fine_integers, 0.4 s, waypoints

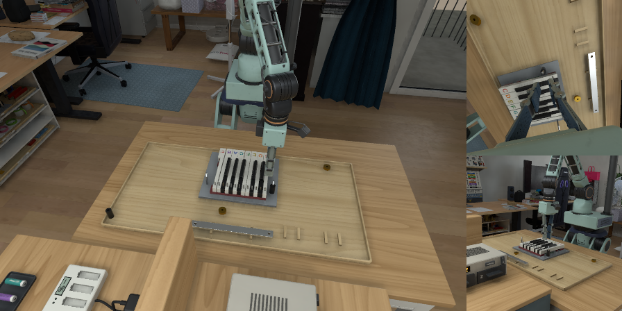R 490 97 132, 0 -1 -100, 100 -1 0, 22. Base. Camera 1152 76 779, -73 -10 -68, -14 99 0
48996,9740,13243,22290,22066,-109,2172,0,0,0

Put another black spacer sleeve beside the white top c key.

48995,9675,13256,22443,21930,-20,2173,-347,-5473,0
